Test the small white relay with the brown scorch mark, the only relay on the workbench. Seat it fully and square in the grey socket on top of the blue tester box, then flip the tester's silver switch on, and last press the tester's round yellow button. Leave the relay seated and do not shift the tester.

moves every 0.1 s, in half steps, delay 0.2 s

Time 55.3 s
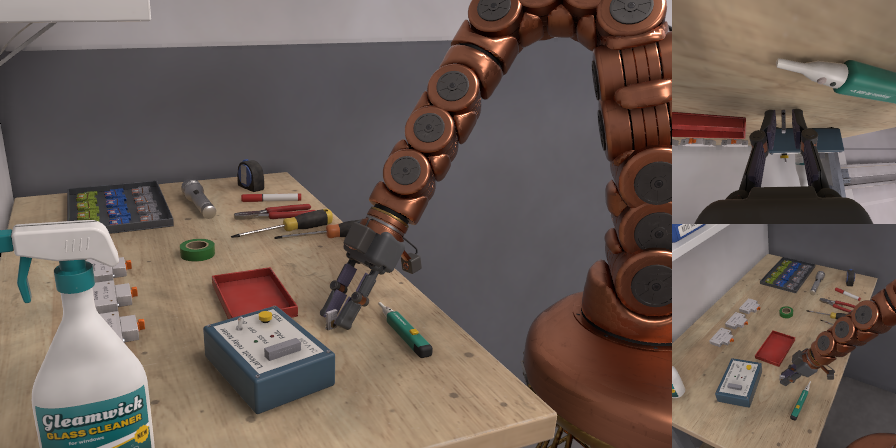C520 R500609463453580462563500422019e559511509

hold
hold
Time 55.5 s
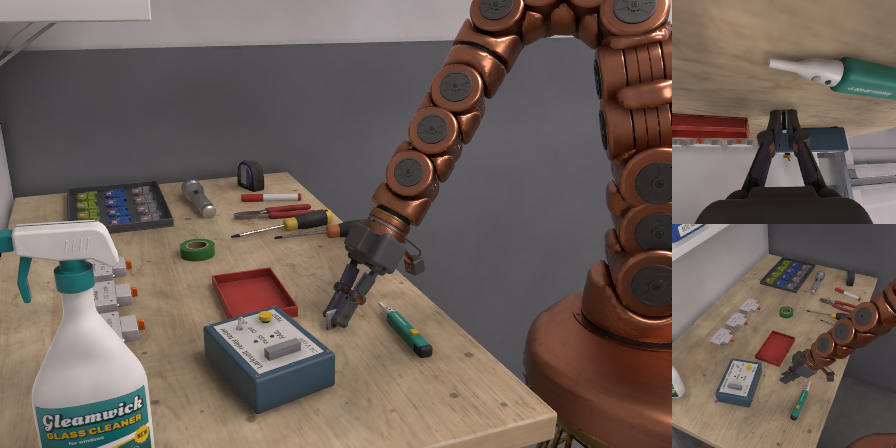C520 R500609463451580464560501420005e559510508

hold
hold
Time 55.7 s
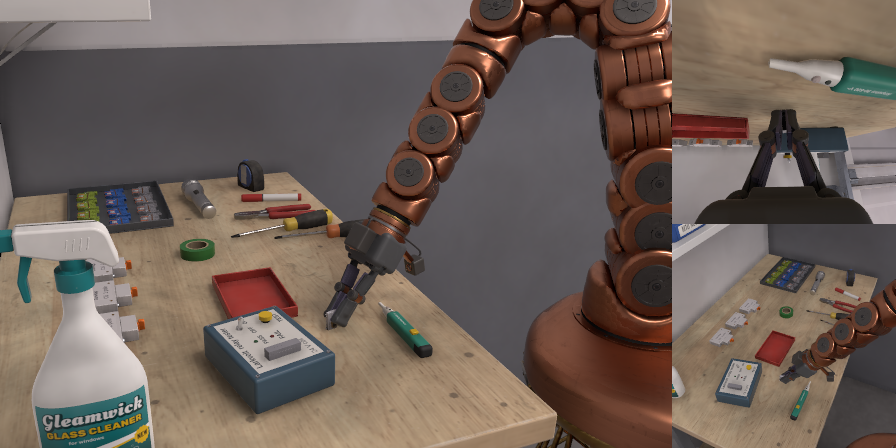C520 R500609463451580464560501420004e559510508

hold
R497478497506490506500
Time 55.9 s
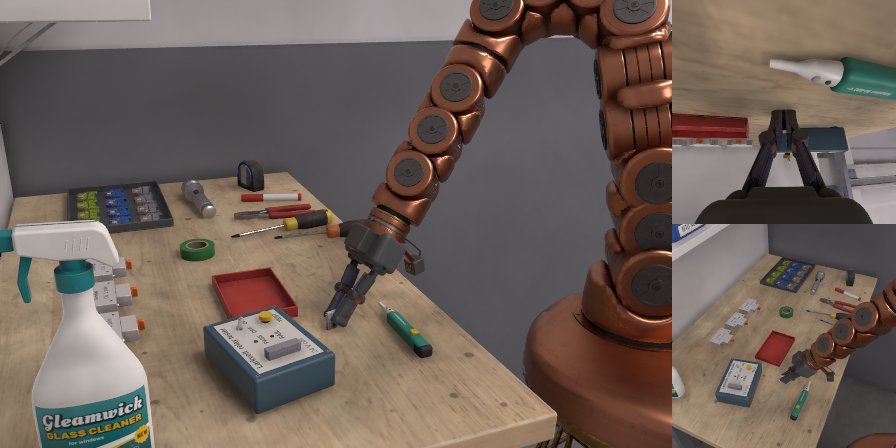C520 R500609463452580464561501420004e559510508

R492456491514478514500
R482452484528456529500
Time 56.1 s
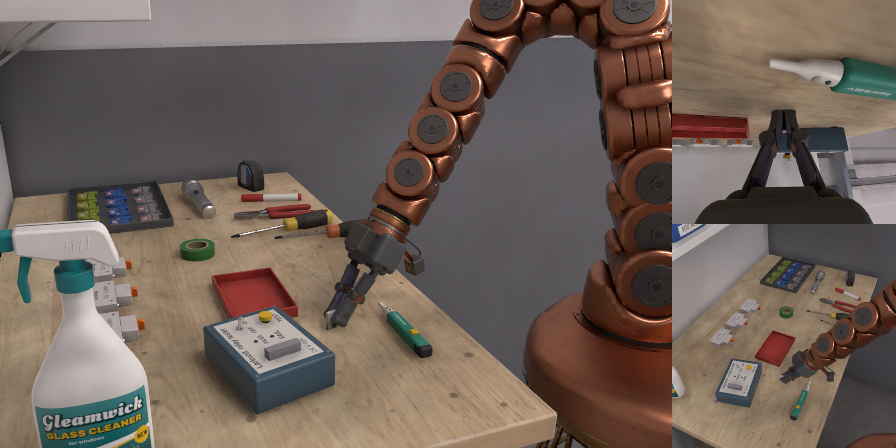C520 R500609463452580464561501421004e559510508

R472460480539436540500
R468466478547426546500
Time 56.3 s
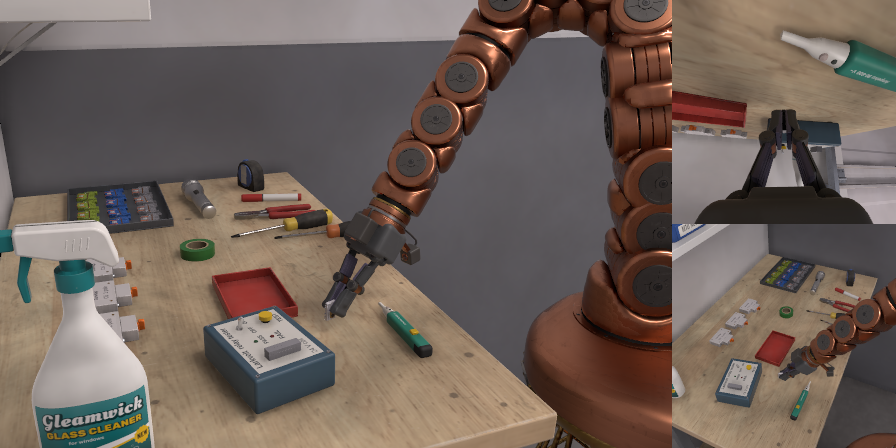C520 R499603462450579464569510428004e561507506

R471468478552426550500
R472470477553426552500
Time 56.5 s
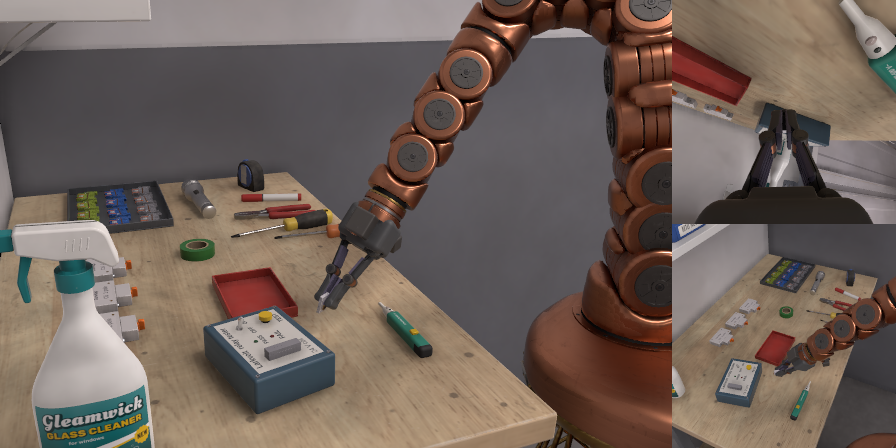C520 R496599459448577463581531450004e562506505

R473470476555426550500
R474472470556426549500
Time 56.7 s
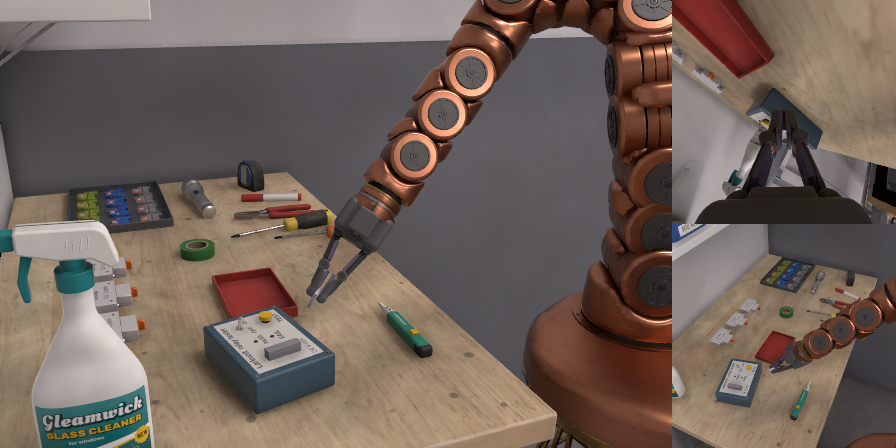C520 R492596457444574463583553481004e561505503

R475472466556428549500
R478472463559430549500
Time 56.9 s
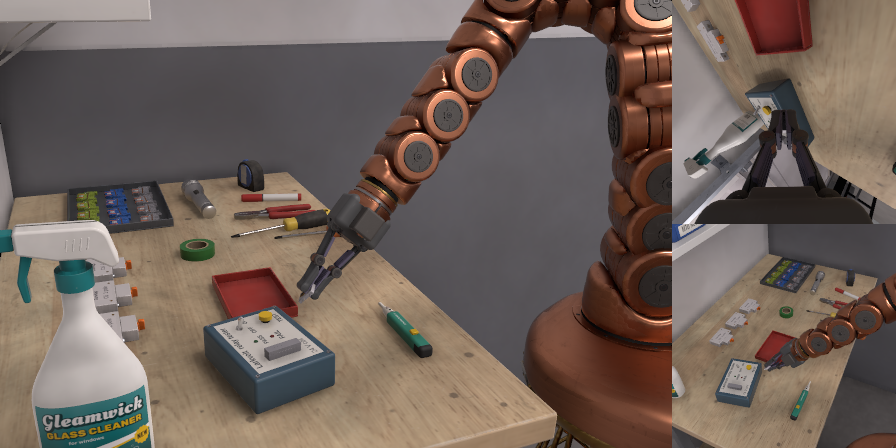C520 R489592453441571462568570523004e561503500

R482474459559430549500
R486478455560432550500
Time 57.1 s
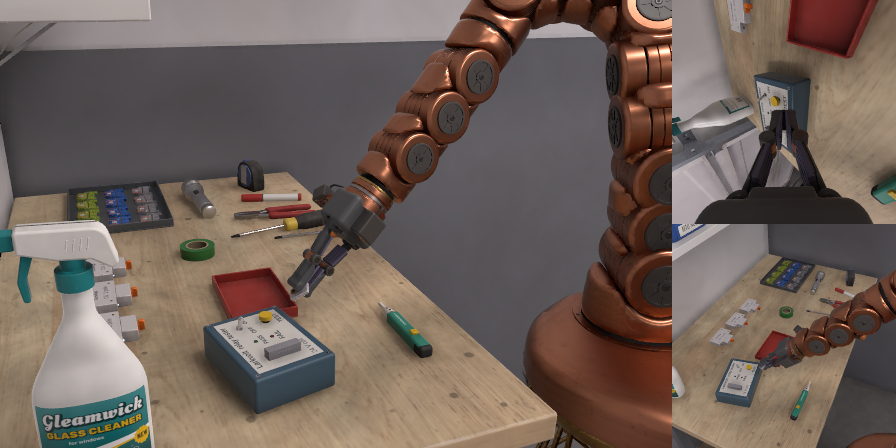C520 R487590450439569461552572546004e560503499

R491482450560432550500e494474405
R496486445562432549500e497482411
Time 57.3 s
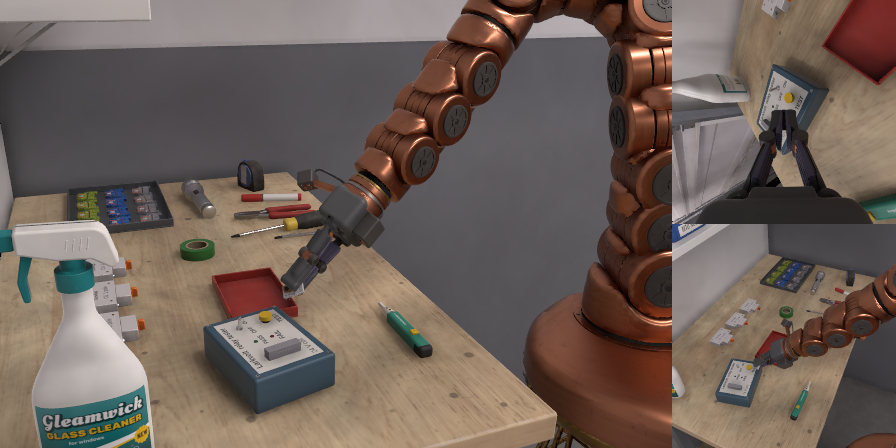C520 R485588446437567460525566571004e559500493

R498488446560434547500e500490422
R499494445552442542500e503496408
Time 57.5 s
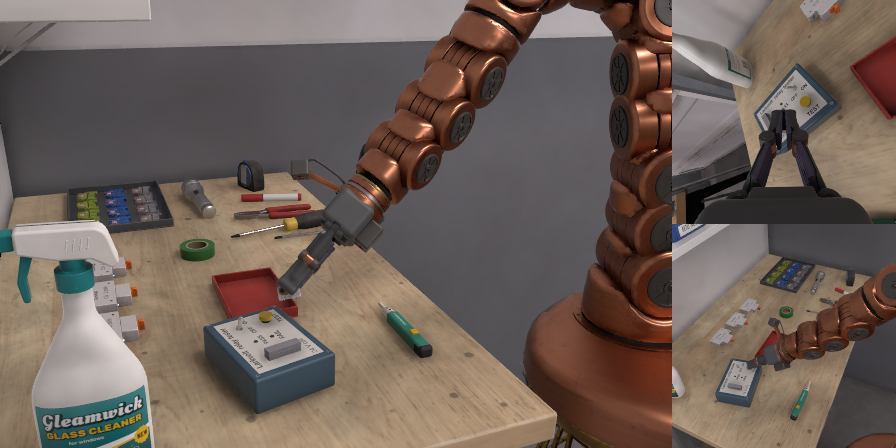C520 R485586440435564459494550587004e558497482

R499500448545452535500e506502388
R501508452534464529500e506514388
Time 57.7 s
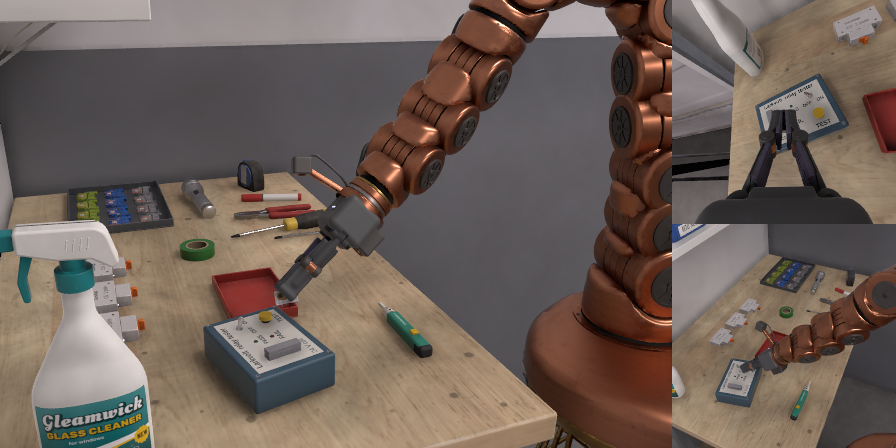C520 R485585435435562457467527590004e558496474

R501520460521478519500e501526407
R500530475510490510500e494530436
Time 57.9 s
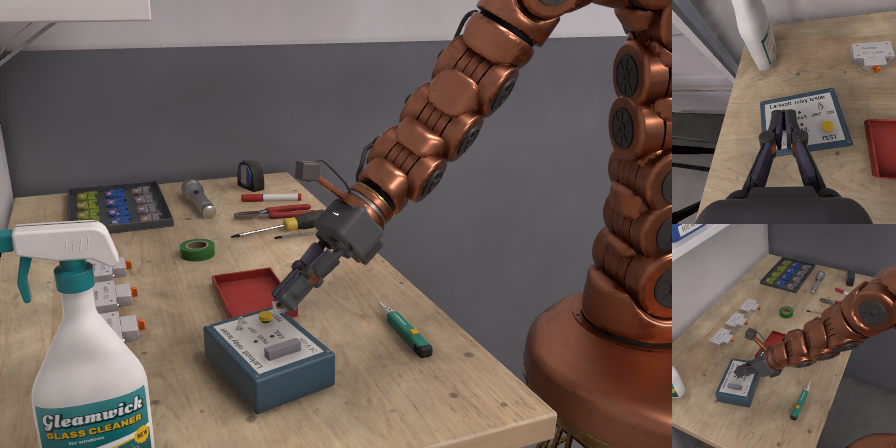C520 R485585428434561456448506585004e559497457

R500528489503496503500e491524465
R501520501
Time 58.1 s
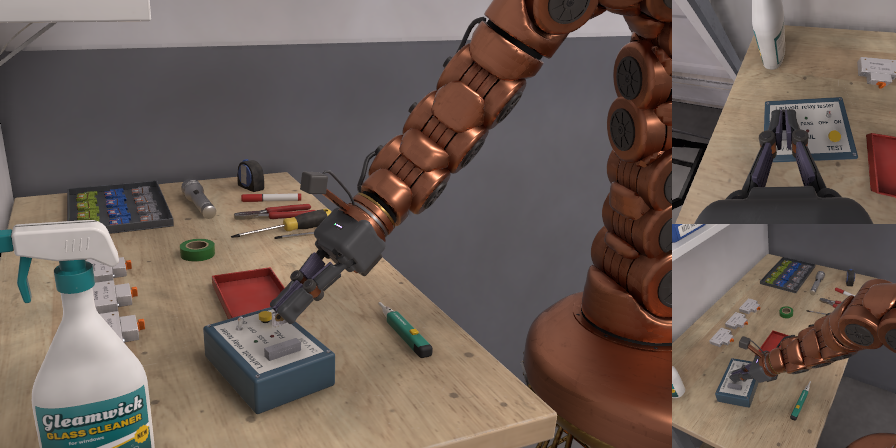C520 R484587425434560456445501583004e559498453

R501514501
R500508500
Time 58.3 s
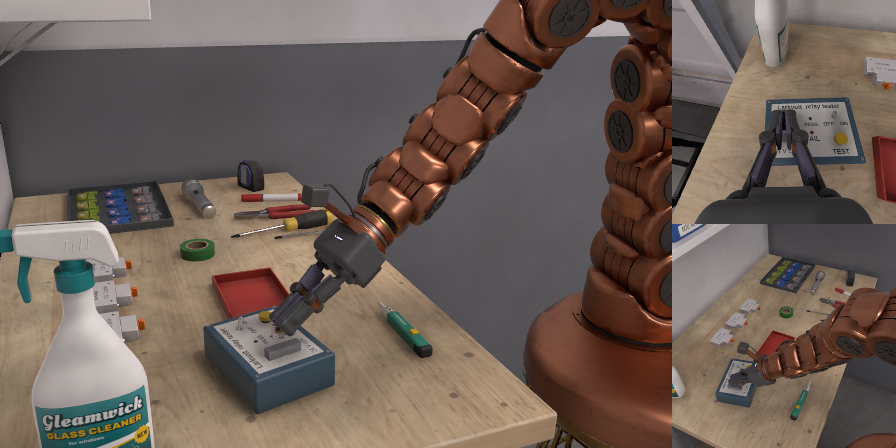C520 R484590424434560456444499583004e558501448

hold
R501500501
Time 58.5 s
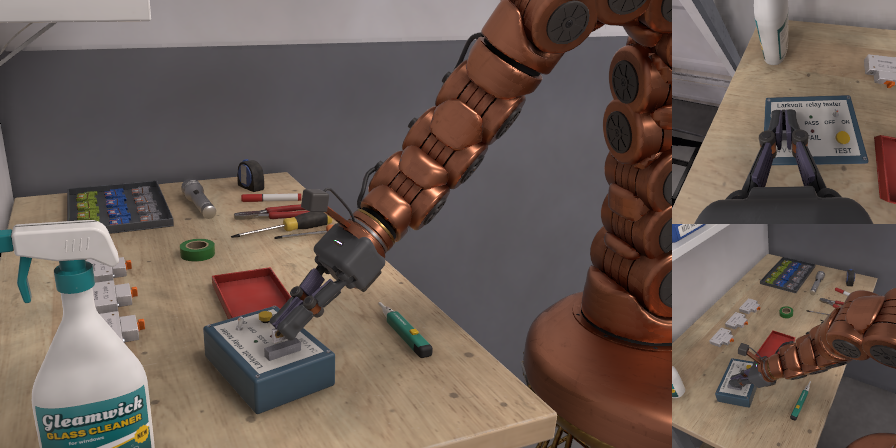C520 R485592424434560455444500583004e557502447

hold
hold
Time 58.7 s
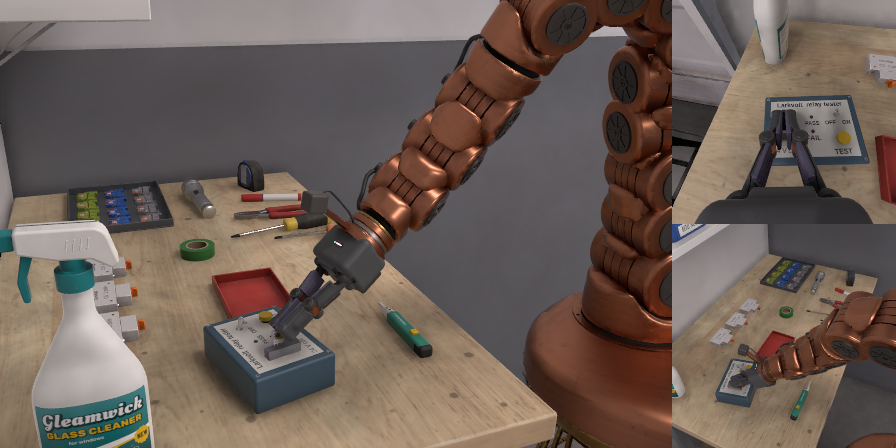C520 R485592425434560455444500583004e557503447

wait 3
R499502501
R499504501
R499504501499502501500
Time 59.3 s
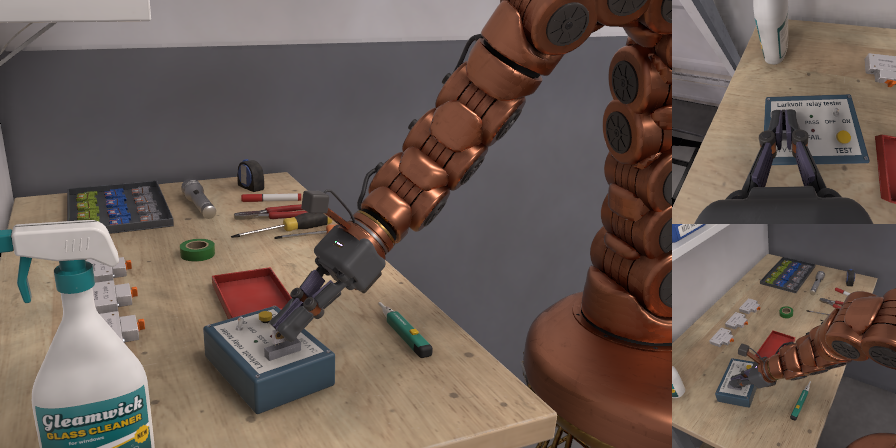C520 R485592425434560455444500583004e557502447

R500504500
R500504500500500500500
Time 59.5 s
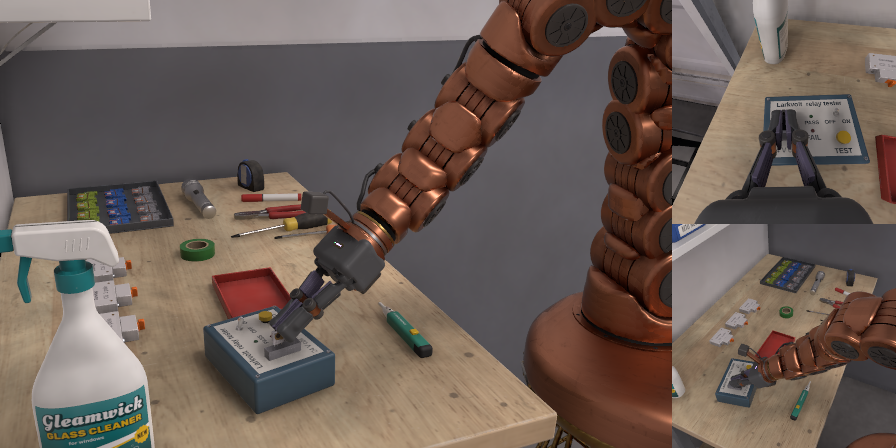C520 R484592425434560455444500583004e557503447

R500502500
hold
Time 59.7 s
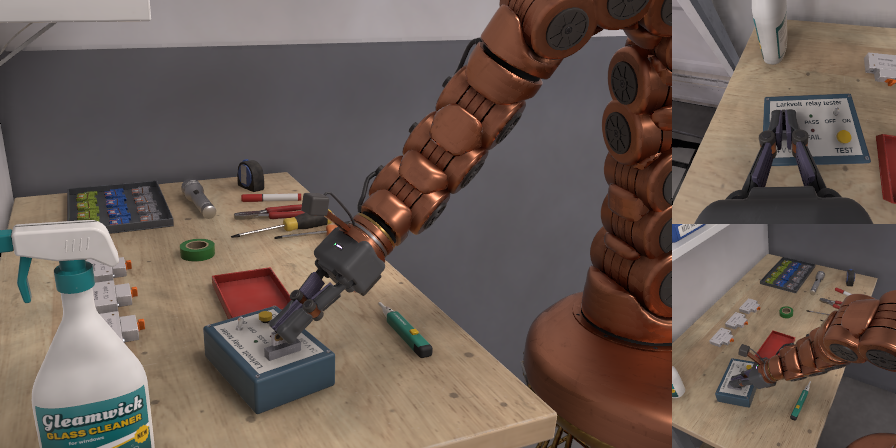C520 R484593425433560456445500583004e557504446

hold
hold
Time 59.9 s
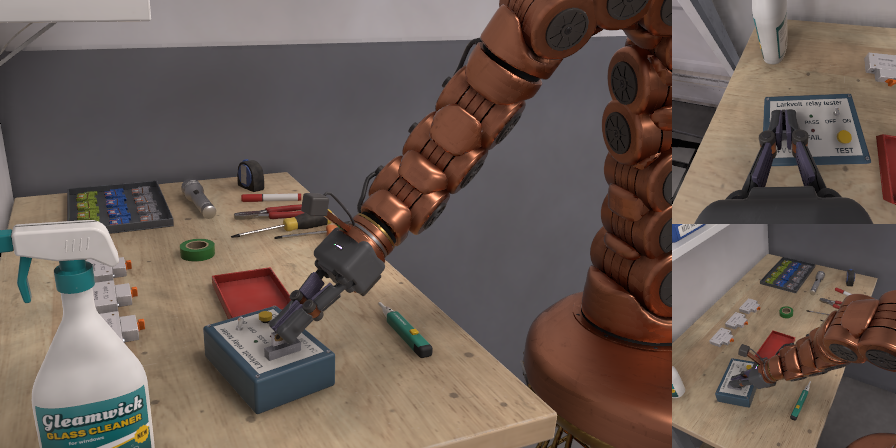C520 R484593425433560455444500583004e557503446

hold
hold
R501502501
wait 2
R501500501
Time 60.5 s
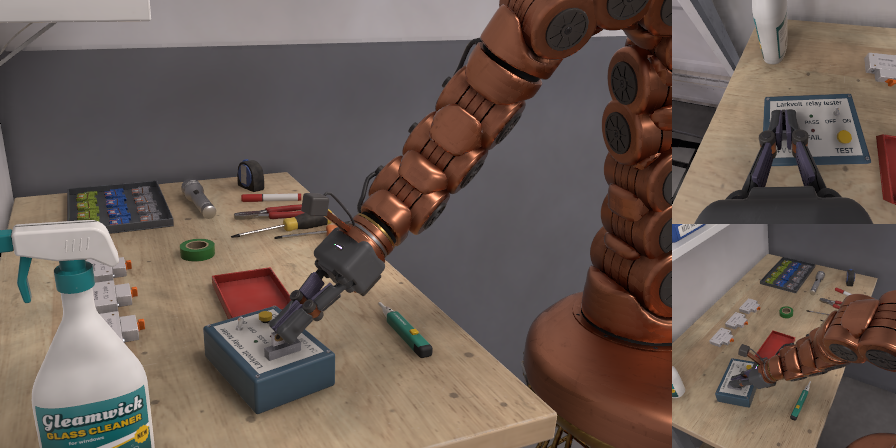C520 R484593425433560455444500583004e557504446

hold
hold
